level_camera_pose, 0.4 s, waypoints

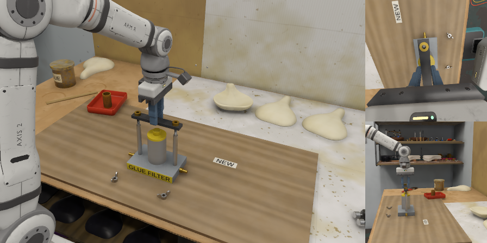R -60 468 755, 0 100 1, -40 1 -92, 25. Base. Camera 657, 2 54 84, 100 -3 0
R485617439500600501460501408025 B500500500

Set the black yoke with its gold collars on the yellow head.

R485619439500600501460501408015
